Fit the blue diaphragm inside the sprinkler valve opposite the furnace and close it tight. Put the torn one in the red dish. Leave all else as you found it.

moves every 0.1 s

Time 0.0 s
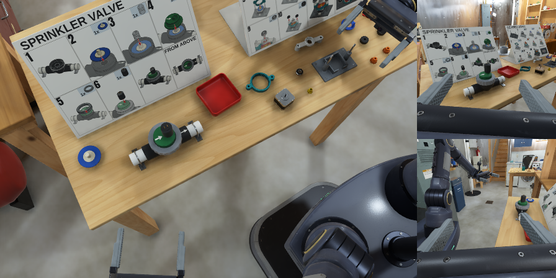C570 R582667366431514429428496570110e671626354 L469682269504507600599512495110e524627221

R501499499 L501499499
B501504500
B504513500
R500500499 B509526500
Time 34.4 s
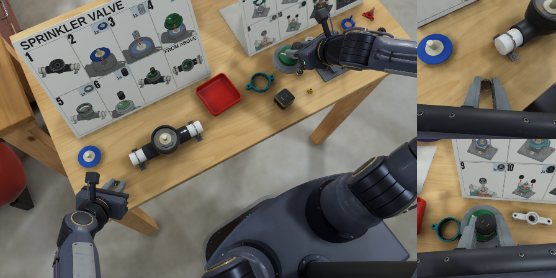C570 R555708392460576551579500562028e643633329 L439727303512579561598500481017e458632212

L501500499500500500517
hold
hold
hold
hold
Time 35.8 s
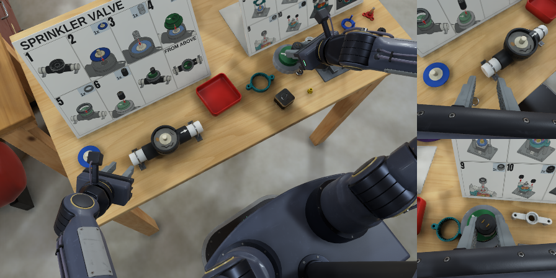C570 R555708392460576551579500562028e643633329 L447708311515578561597500476034e471621217

L543492538501507499500e487504513
L544495538501507500500e483505517
L541497536501506500500e482506521
L531505527501505500500e481508520
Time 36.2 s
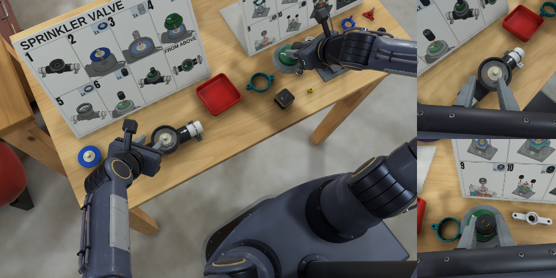C570 R555708392460576551579500562028e643634329 L465706326521578559594500467034e465623224

L520514517
L509519506
L503519501500501500500
L501512499
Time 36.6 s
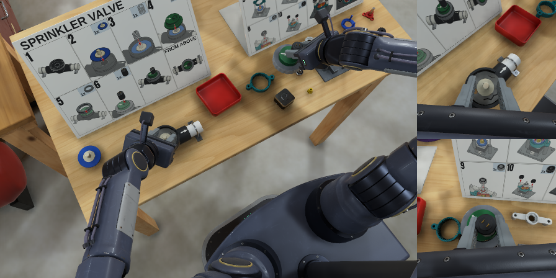C570 R555708392460576551579500562028e643634329 L470713331522578559593500464034e459626230

hold
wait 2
L500499499500500500466
hold
hold
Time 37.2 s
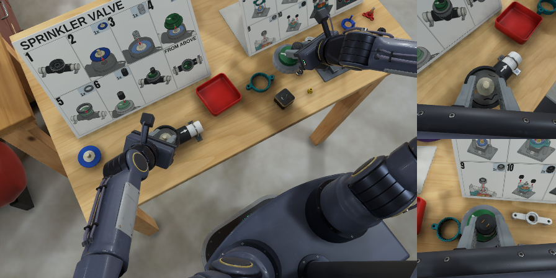C570 R555708392460576551579500562028e643634329 L470714331523578559593500464034e458627230

hold
hold
hold
hold
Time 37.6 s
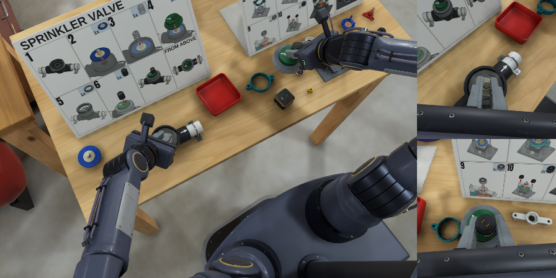C570 R555708392460576551579500562028e643634329 L470714331523578559593500464010e458627230

L500500499
L500495499
L500485499
L505477504
L514475512501502500500
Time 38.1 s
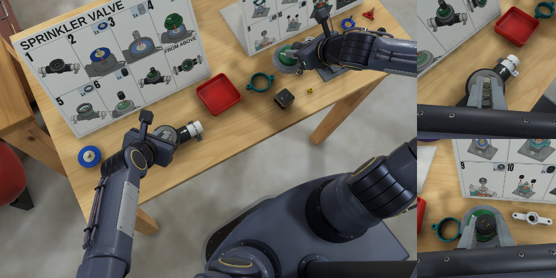C570 R555708392460576551579500562028e643634329 L470709332523578559593500464010e461625229

L523481523501505500500
L532492532500507500500e488506530
L537500538500507500500e485510540
L540502540500507500500e489510546
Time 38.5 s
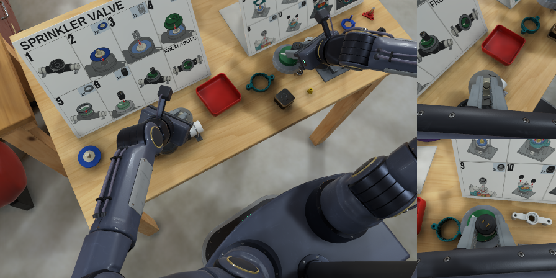C570 R555708392460576551579500562028e643634329 L482705344528578557590500456010e458626240

L539502539501507500500
L539502538501507500500
L538505537501507500500
L535511535501507500500
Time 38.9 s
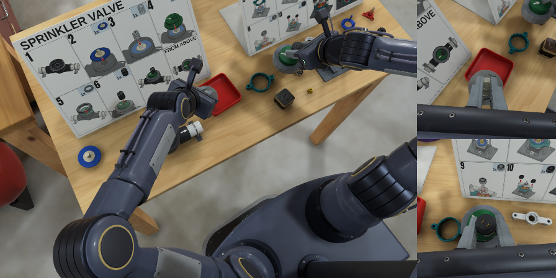C570 R555708392460576551579500562028e643634329 L499707360533578554585500447010e458630260

L527517527501505500500
L515521515
L505518504500501500500
L500509499e495507505
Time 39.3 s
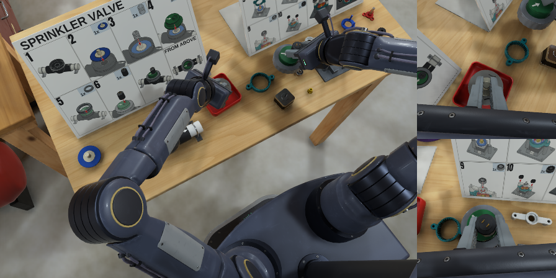C570 R555708392460576551579500562028e643634329 L506714368536577552582500443010e459634272

hold
hold
hold
L498508497
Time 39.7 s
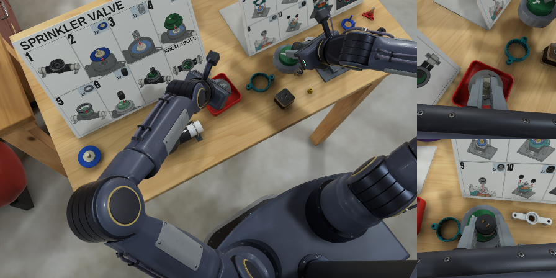C570 R555708392460576551579500562028e643634329 L506715368536577552582500443010e458635272

L497517497
L498522497
L499520498e501504509
L500515498
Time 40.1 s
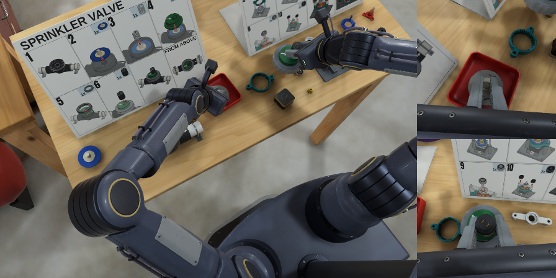C570 R555708392460576551579500562028e643634329 L505724367536577552582500443010e458637275

L500510499
hold
L500501499
hold
hold
L500500499500500500524
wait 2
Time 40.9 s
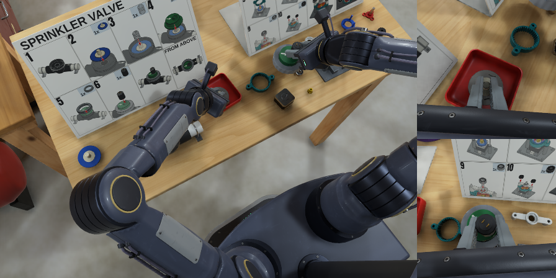C570 R555708392460576551579500562028e643633329 L505726367536577552582500443010e458638276

hold
hold
hold
hold
hold
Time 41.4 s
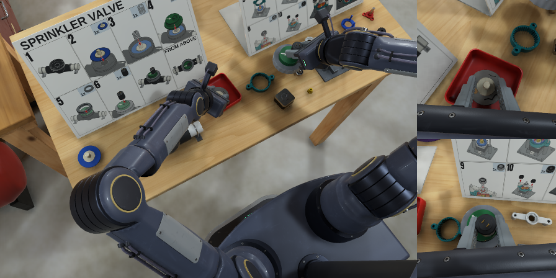C570 R555708392460576551579500562028e643634329 L505726367536577552582500443034e458638276

L500493499
L500481499
L499466498
L498454498
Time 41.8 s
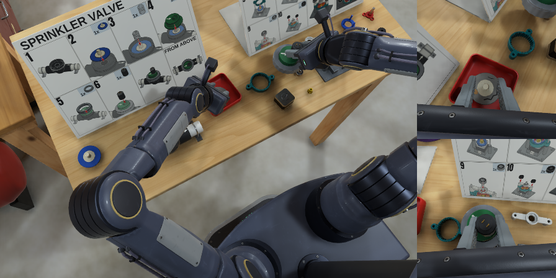C570 R555708392460576551579500562028e643633329 L505719367536577552582500443034e459635273

L489454493500498500500
L476461485500496500500
L462476477500495500500e491493462
L454490473500494499500
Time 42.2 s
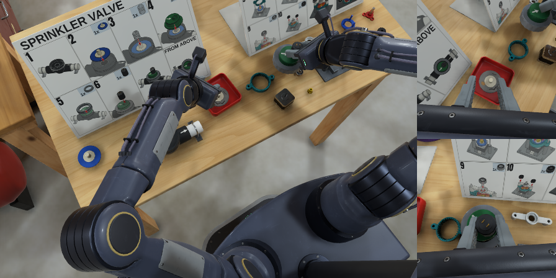C570 R555708392460576551579500562028e643634329 L496703362533577554585500447034e459629260

L451498472500494500500
L451500472500494500500
L451500471500494500500
L449500471500493500500e496501468
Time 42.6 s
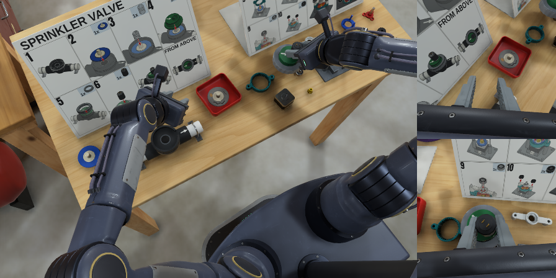C570 R555708392460576551579500562028e643634329 L476703351529577557589500455034e456628245

L450499471500493500500
L451500471500493500500
L451500471500494500500
L451500472500494500500
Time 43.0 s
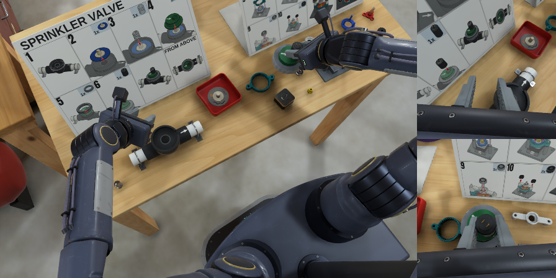C570 R555708392460576551579500562028e643634329 L455703339523577559593500463034e456628233

L450500472500493500500e499503481
L450499471500493500500e498504482
L451500471499494500500e497505485
L451500471499493500500e496506488
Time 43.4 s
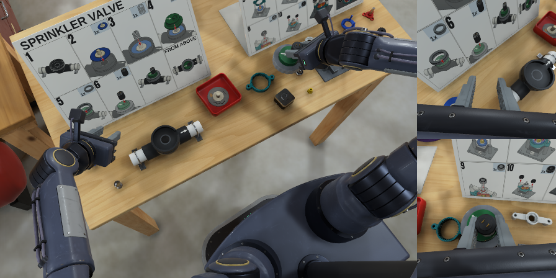C570 R555708392460576551579500562028e643633329 L434703328518577561596500472034e456630226

L456507474500494500500
L462519477500495500500
L474527485500496500500
L487528492
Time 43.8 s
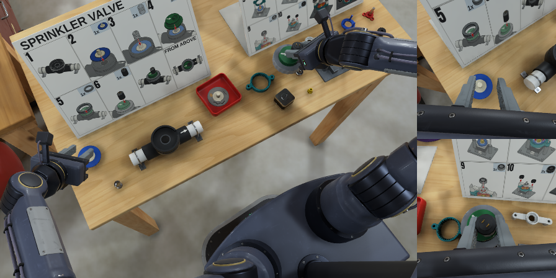C570 R555708392460576551579500562028e643634329 L419710319514577562598499479034e451634223

L497520497
L501509499
hold
hold
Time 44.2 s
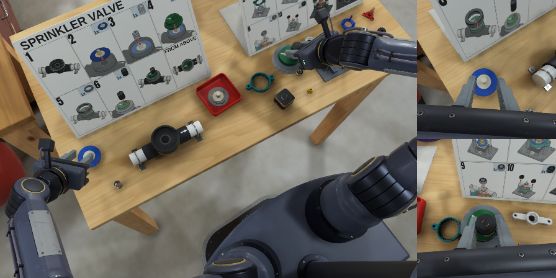C570 R555708392460576551579500562028e643633329 L417715318513577562598500480034e449637223

hold
hold
L500506503
L500512507
L500517509
